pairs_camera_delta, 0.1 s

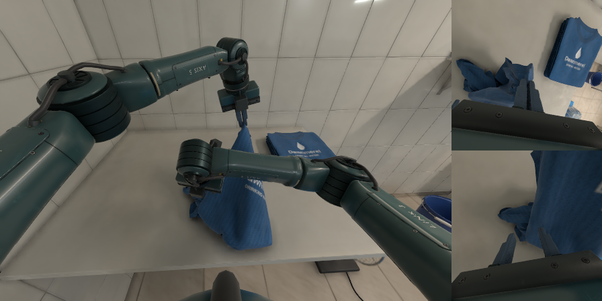R -64 114 488, -3 47 88, 98 18 -6, 46. L 56 -93 532, 20 63 75, 96 -26 -4, 4. Base. Head 0 36. Camera 1320, 0 -81 -59

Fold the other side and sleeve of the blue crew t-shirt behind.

R: position x=-6 y=-1 z=+6 rotation rx=-0.7 ry=+1.8 rz=+2.9 | L: position x=+0 y=+0 z=+0 rotation rx=+0.0 ry=+0.0 rz=-0.1 grip=-3 | head pan=+0.1 tilt=+0.0
